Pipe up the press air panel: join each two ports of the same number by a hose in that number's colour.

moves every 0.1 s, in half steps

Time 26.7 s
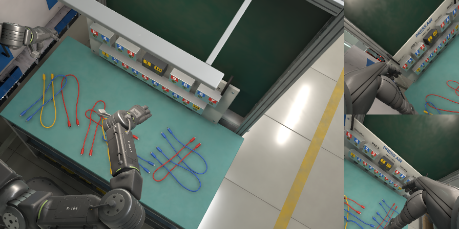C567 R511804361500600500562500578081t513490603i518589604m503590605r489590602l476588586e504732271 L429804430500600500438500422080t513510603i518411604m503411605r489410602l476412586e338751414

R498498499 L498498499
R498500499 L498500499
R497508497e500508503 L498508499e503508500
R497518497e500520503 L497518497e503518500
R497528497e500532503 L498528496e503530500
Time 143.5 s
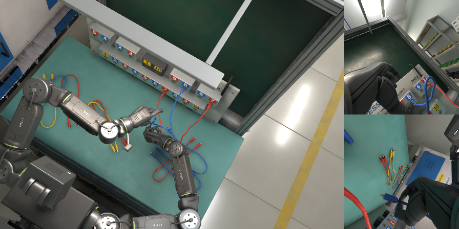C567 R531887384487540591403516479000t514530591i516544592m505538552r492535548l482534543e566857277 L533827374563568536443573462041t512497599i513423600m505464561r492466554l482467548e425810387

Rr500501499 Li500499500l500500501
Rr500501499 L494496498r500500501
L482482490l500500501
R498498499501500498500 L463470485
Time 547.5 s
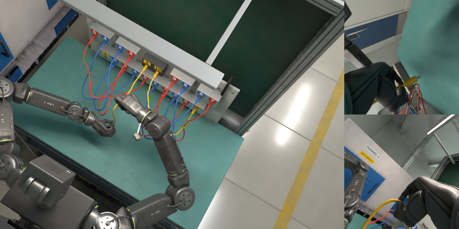C567 R495827387442568545449427546000t515529590i516543592m505538553r491536547l482535542e559854302 L493889383585540533470485594000t514469589i516456591m505463555r492467550l482466545e381839396

R492508506500508500500 L476492498511504499500r500499498l500499498
R483520517501514498500e503492497 L449482499523508498500m500499498r500499498
R474532531501520498500 L419474503534512497500
R465542541501526498500t500508497 L396470512544518498500r500499499
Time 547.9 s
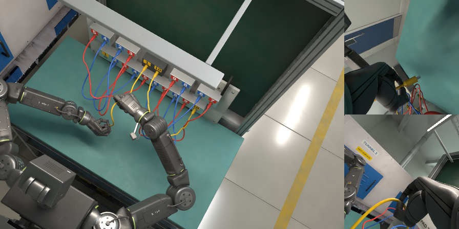C567 R493830390446568549453427549000t515529590i516543592m505538553r491536547l482535542e560853301 L486887383587536534474475593000t514469589i516456591m505462553r492466548l482465543e374836394

R460548547500528500500 L383470524552520500500
R454548548500526500500t500509496i502491494 L382474544558522502500
R454544545500524500500t500511495i502489493 L388482562560522506500r500499499
R454540542500520500500t501512494i503488492 L399490580560522506500
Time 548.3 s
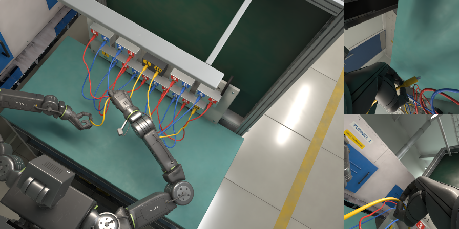C567 R486838399454568556461427556000t515530590i516544592m505538553r491536547l482535542e558852306 L466882390591525533485446583000t515469589i516456591m505462553r492465548l482465543e354836384

R455538541500518500500t501514493i503487491 L407496592557520506500
R455536541502518501500t501515492i503485490 L416498602556520505500
R452536541503518500500t500511495i502489493 L421500609553518503500
R450536541501518498500t500507496i502492495 L430502614550518500500
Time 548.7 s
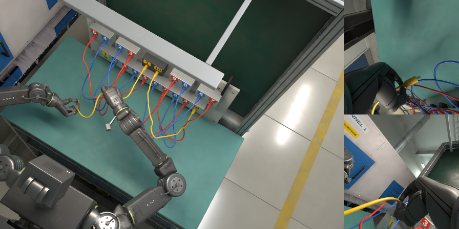C567 R478845407459568561467427560000t515530591i516544592m505538553r491536547l482535542e551859314 L452881406594517528496421562000t515469589i516456591m505462553r492464547l482465543e345839376

R450536541501520498500 L439504619545516496500
R450536541500522500500t500509496i502491494 L454506623544516495500
R452538541500526500500t500510495i502490493e451540530 L467512626545516496500e533498533
R458538538500528500500t501512494i503489492e424556538 L482518626547516500500
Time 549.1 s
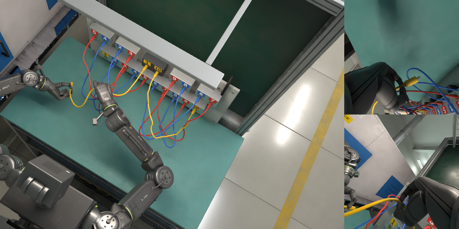C567 R470852415467568565475427564000t515529590i516543592m505538553r491536547l482535542e539868322 L443882427597508521498408539000t515469589i516456591m505462553r492464547l482465543e346840377

R464536533501532498500t501513493i503487491e422558531 L496524622549514504500
R472534526500530500500t500512494i502489492e418562525 L507526610546512507500
R478526520501528498500t501513493i503487491e435542518 L511524593540510508500
R486522514503522500500t501512494i503488492 L512520570532508509500
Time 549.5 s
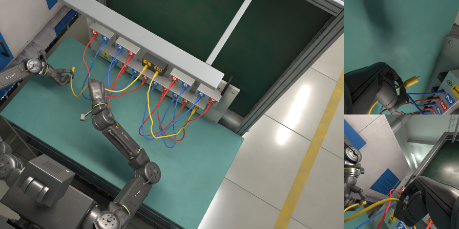C567 R465858421479569570486427567000t515530590i516543592m505538553r491536547l482535542e527877327 L443887447599505514503401514000t515469589i516456591m505462553r492464547l482465543e355841385

R489514507503516500500t500508496i501492495 L511514549525506508500
R495508503500510500500 L508508531
L504504514509500502500
R498500499500502500500
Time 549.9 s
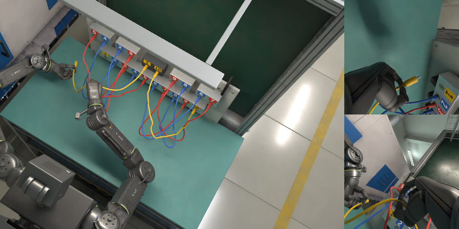C567 R464860422485568571491427568000t516529591i519543592m505538553r491536547l482535542e522880328 L444889453599507512507400503000t515469589i516456591m505462553r492464547l482465543e360842388

Ri499492495 L501498498
hold
hold
hold
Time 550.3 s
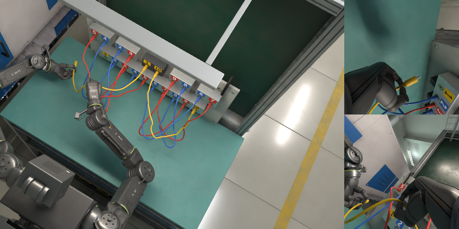C567 R463860422485568572491427568000t515529590i516543592m505538553r491536547l482535542e522880328 L444889454599507513507400502000t515469589i516456591m505462553r492464547l482465543e360842388

R503498497
hold
L503496497
hold
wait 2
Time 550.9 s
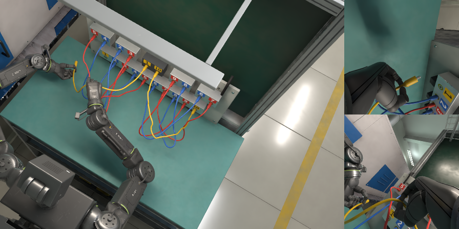C567 R464860422485568572491427568000t515529590i516543592m505538553r491536547l482535542e522880328 L444889454599507513507400502000t515469589i516456591m505462553r492464547l482465543e360842388

R501504496 L500498497
R501510496t500504498i501497497m500500502r500500501l500500501
R501514496t499497499i499507499m500500504r500499505l501498505
R501514496t499492500i498513499m500498507r501497506l500499505 L503498500
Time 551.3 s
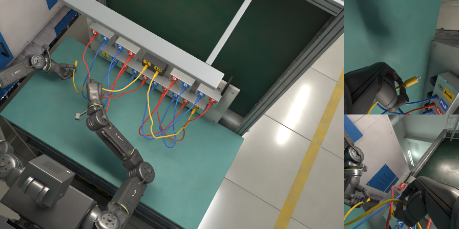C567 R464862422485568572491427568001t515529590i516547591m505537555r491535550l482534545e522881327 L444889454599507513507400502000t515469589i516456591m505462553r492464547l482465543e360842388

R503500481t499491501i498514500m500499507r500498506l501498506 L519502511503502500500
R504484467t499493501 L538506524
R506470450t500497500i500503500m500501503r500501503 L554510535504502498500
R508466444r500500501l500500501 L563512537505502497500e577514536
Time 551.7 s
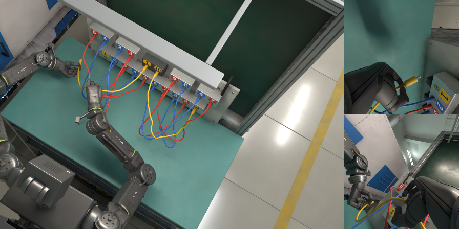C567 R464859417485568572491427568014t514521590i514558591m505537561r492534555l482533550e523882326 L450890458599506511506400501000t515469589i516456591m505462553r492464547l482465543e366843391

R505466444m500500501r500500501 L568512531505502497500
R504468451 L569510521
R501478467 L567508507503500497500
L561506499
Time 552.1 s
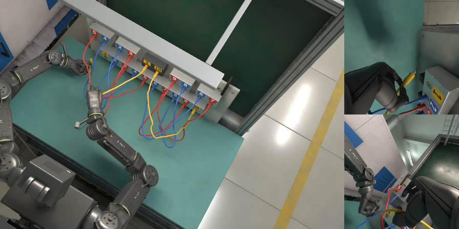C567 R465856411485568572491427568013t513522592i515558591m505537562r492533555l482533550e526882324 L463892461599504510504400499000t515470590i516456591m505462553r492464547l482465543e378845396

L558506494
Rt502499498 L557506491
R499490489t503499498 L556506490
L550506490
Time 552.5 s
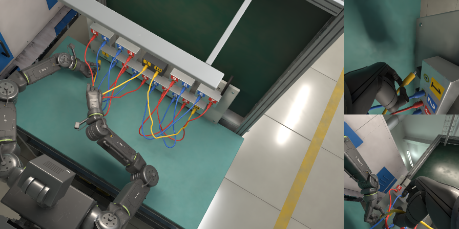C567 R465856410485568572491427567013t512521592i515558591m505537562r492533555l482533550e526882324 L473893460599503510504400499000t515469589i516456591m505462553r492464547l482465543e384846397

Rt504499497 L535504493
hold
Rt505499497
hold
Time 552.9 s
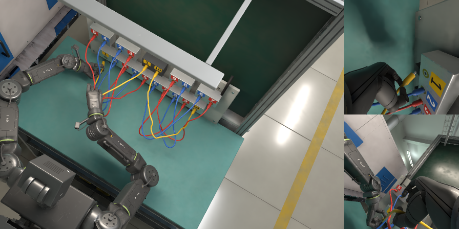C567 R465856410485568572491427567013t512521590i515558591m505537562r492533555l482533550e526882324 L476893459599503511504400498000t515470589i516456591m505462553r492464547l482465543e387846398

hold
R500498506488498498500t506499498
R503504521477498496500
R506512536461498493500e499438538
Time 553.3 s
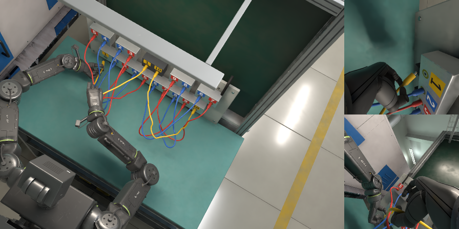C567 R465857412486573567489432573014t516521589i515558591m505537562r492533555l482533550e526880326 L476894460599504511504400498000t515469589i516456591m505462553r492464547l482465543e387846398

R508520543451498493500e502418544
R507520535442498491500t501500500e507392548 Lt503480488i504519486
R506518524441498489500t498500501e507378545 Lt503481489i504518487
R504512508439498488500t497501502e501374540
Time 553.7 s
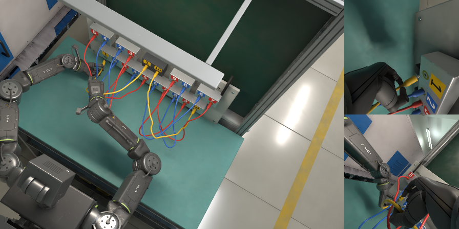C567 R466861418490592539485460590014t517520589i515558591m505537562r492533555l482533550e527864333 L476894460599503511504400498000t515469590i516456591m505462553r492464547l482465543e387846398

R503510503441498489500t497500501e490382533 Lt503480488i504519486
R503506497448498490500t498500501e484400526
R501504496461500493500e482422519 Lt503479487i504519485
R501500496477500496500
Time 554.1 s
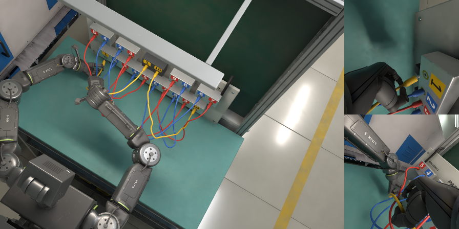C567 R467863417495599511483488598014t515521590i515558591m505537562r492533555l482533550e525846338 L476894460599503511504400498000t515469590i516456591m505462553r492464547l482465543e387846398

Li505520484
Lt504479486
hold
hold
R500500497 L500494500
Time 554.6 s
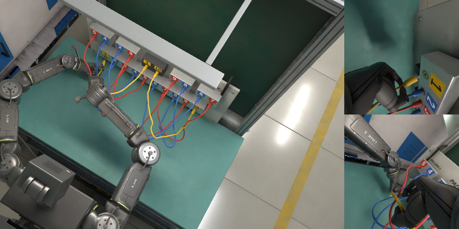C567 R467863417495600508483491598014t515521591i515558591m505537562r492533555l482533550e524843339 L476894460599503511504400498000t515469589i516456591m505462553r492464547l482465543e387846398

L500490503
L502490507
L504492508
L504496508
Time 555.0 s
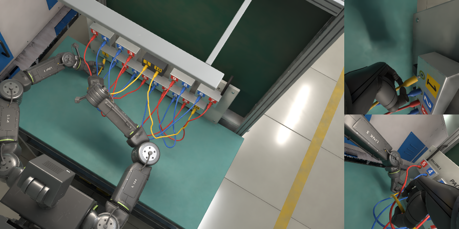C567 R467863417495600508483491598014t515521591i515558591m505537562r492533555l482533550e524843339 L476893461599503510504400498000t515469589i516456591m505462553r492464547l482465543e389846398

L503498505
L503498505
L503496505
L498496506
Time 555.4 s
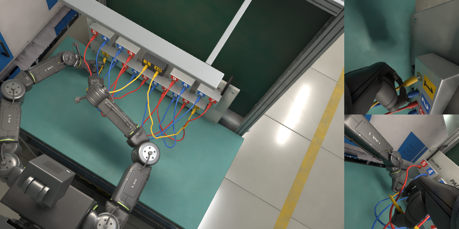C567 R467863417495600508483491598014t515521591i515558591m505537562r492533555l482533550e524843339 L476893463599503510504400498000t515469589i516456591m505462553r492464547l482465543e390847398

L490496505
L485498508
L484498510
Rt499501500 L493498512t503479487
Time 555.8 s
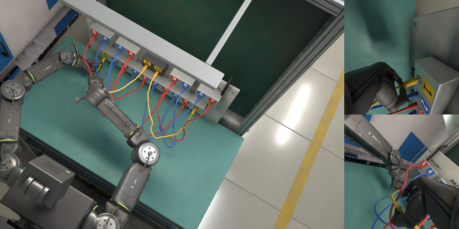C567 R467863417495600508483491598014t515521591i515558591m505537562r492533555l482533550e524843339 L474893464599503510504400498000t515469589i516456591m505462553r492464547l482465543e390847398

L504498514
L513498516
L517498517
L515496513i505520485
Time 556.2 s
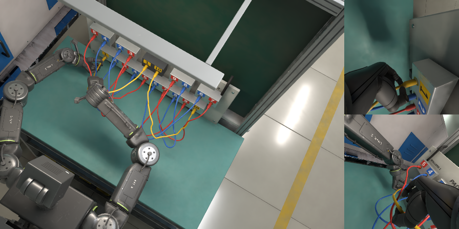C567 R466863416495600509483491598013t514521591i515558591m505537562r492533555l482533550e524843339 L475892466599503510504400498000t515469589i516456590m505462553r492464547l482465543e393849398

L514496509
L506496508
L502498510
Rt500499500 L504500508
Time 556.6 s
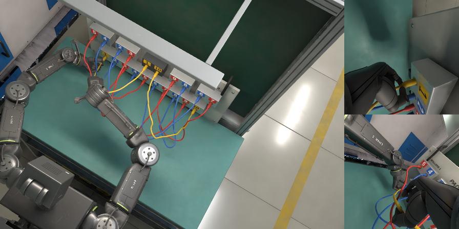C567 R466863416495600509483491598013t514521591i515558591m505537562r492533555l482533550e524843339 L475893466599503511504400499000t515469589i516456590m505462553r492464547l482465543e395849398

L506502505
L503500500
L497498495
L497496495
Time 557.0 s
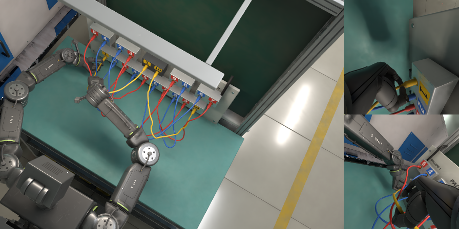C567 R467863417495600508483491598014t514521591i515558591m505537562r492533555l482533550e524843339 L475893466599503511504400498000t515469589i516456591m505462553r492464547l482465543e394849398

L497496495
hold
hold
hold
R500498500t500497500i499503500
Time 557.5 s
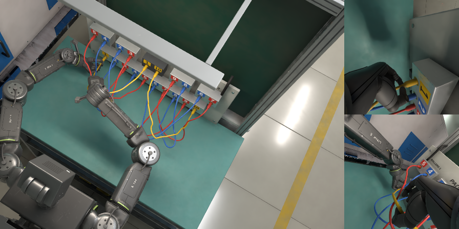C567 R467863417495600508483491598014t514521591i515558591m505537562r492533555l482533550e524843339 L475893466599503511504400498000t515469589i516456591m505462553r492464547l482465543e392848398

R500498503t499492500i498509500e497484503 Lt502485492i503513491m500500502r500500501l500500501
R499498507t499487502i498514503e497480503 Lt500499499i500499498m500501503r500501505l500501502
R499498507t499480508i499517509e496478502 Lt500509502i499488500m500501508l501502506
R499496507t499476511i500513512e495484503 Lt499511502i498486500m500501505r500502507l500501504
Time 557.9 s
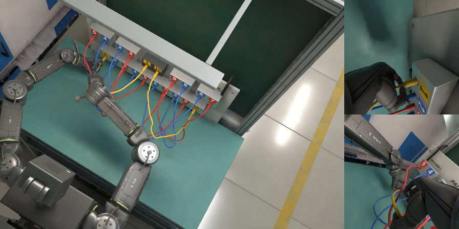C567 R466863418495600508483491598034t513508594i512572596m505537562r492533555l482533550e524841339 L475892466599503511504400498000t514470589i516453590m505463556r492465550l482466545e392848398

R500498506t499485510e495484503 L498500496t500512502i498487501r500501506e507500501
R500498506t499497505i500503504e493482502 L482498493t500505500i499495501m500500505r499501505l500500501
R500498506500500500500t500504502e493484502 L461498493t500501499m500500504r499500504l501500502e470504498
Re493488502 L436492496t500499499i500501500e453498494
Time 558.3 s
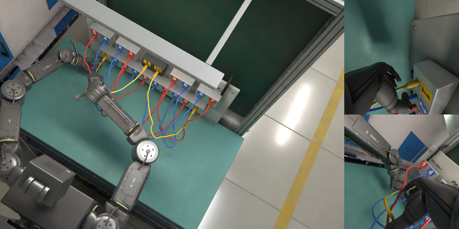C567 R466864420495600508483491598050t512496604i513580604m505537562r492533555l482533550e523838339 L472893466599504511504400498015t514480591i514441592m505464562r491467557l482467549e389848398

R500492500t500502500 L419484500t500499500i500501500r500499500l500500501e447488489
R500484497 L403482500r500500499l500500501
R501470496e496474499 L397478495r500500498
R501458496e493458499 L396474468
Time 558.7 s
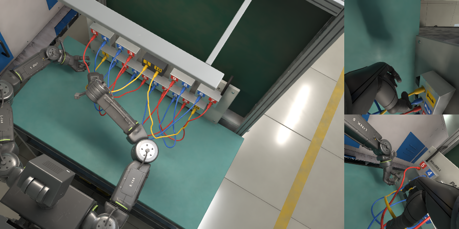C567 R466861420495600508483491598049t513498604i512580604m505537562r492533555l482533550e523835339 L456890466599503511504400498014t514479591i514442592m505464563r491466557l482467550e378846396

R501458496e493458499 L402472433498502499500
R501468496e494476500 L411468401496500499500
R501482496 L419466385490500499500
L429458380475496502500
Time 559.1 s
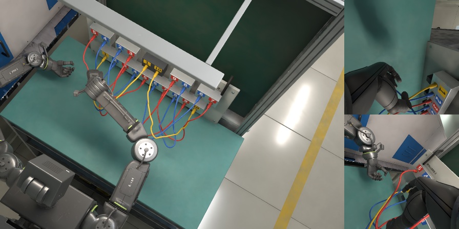C567 R466855420495600508483491598048t512498604i512580604m505537562r492533555l482533550e523830339 L440885453599503512503400500014t514479591i514442592m505464563r491466556l482467550e357842386

L437448379455492504500
L446440384438488505500
L455436392427486506500
L463434401421486507500
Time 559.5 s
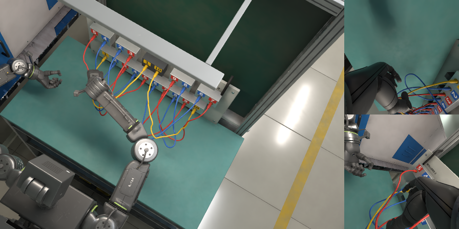C567 R466855420495600508483491598048t512498604i512580604m505537562r492533555l482533550e523830339 L430877434598510517505405531014t514479591i514442592m505464563r491466556l482467550e342840374

L467438409423486508500
L474446426434490507500
L480460444451492506500
L490474465470496501500
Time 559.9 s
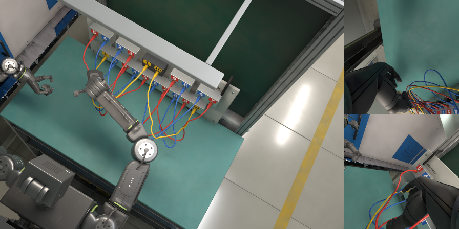C567 R466855420495600508483491598048t512498604i512580604m505537562r492533555l482533550e523830339 L424868421596521518504425566014t514479591i514442592m505464563r491466556l482467550e338840369

hold
hold
hold
R512494471500500503500 L501496493t500503500i500497500
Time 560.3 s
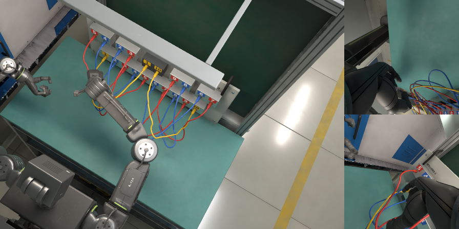C567 R466855420495600508483491598048t512498604i512580604m505537562r492533555l482533550e523830339 L424866419596522517504429570014t514479591i514442592m505464563r491466556l482467550e338840368

R523490441500500506500e554488470 L502492488t499509500i499492500
R540482403501500508500e589478444 L503490481t499513502i499487502
R552478376502500510500e604480426 L504486477t499515507i499485507
R558478360501502511500e606488414 L502486476i499489507
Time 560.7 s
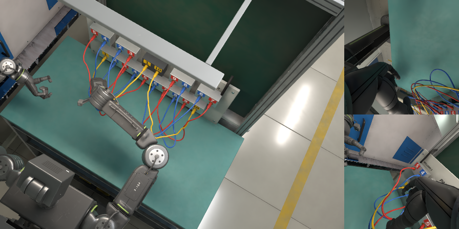C567 R471853407491599509484489598048t512498604i512580604m505537562r492533555l482533550e535827331 L424865417596522517504429570032t513491593i513429595m505464563r491466556l482467550e337840367

R557478355500502513500 L502486476
R556478356498500512500e595486394 L501486477t499503502
R557476357498500512500e587484385 L502488476
R557476357498500512500e579486375 L501488477
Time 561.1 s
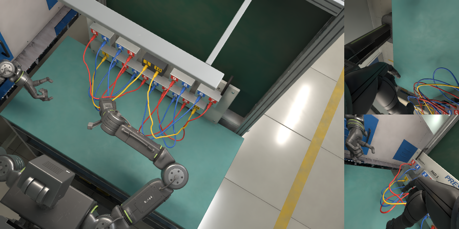C567 R481849384484598511485487598048t512498604i512580604m505537562r492533555l482533550e552825313 L424863413596522517504429570042t512498598i512424599m505464563r491466556l482467550e335841365

R556478359498500512500e570502373 L502488479
R548482378499500510500e554508386 L501490483
R537486406499500507500e539510407 L502492486
R522492443e519502443
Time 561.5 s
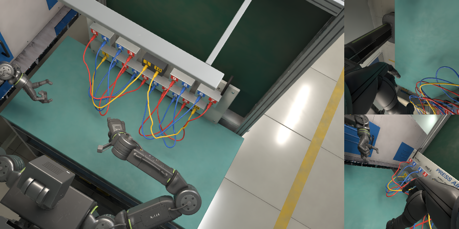C567 R489846362479597512487485598048t512498604i512580604m505537562r492533555l482533550e562826293 L424862410596522517504429570042t512498599i512424599m505464563r491466556l482467550e334841363

R510496472497500503500e508502472
L500498497
hold
hold
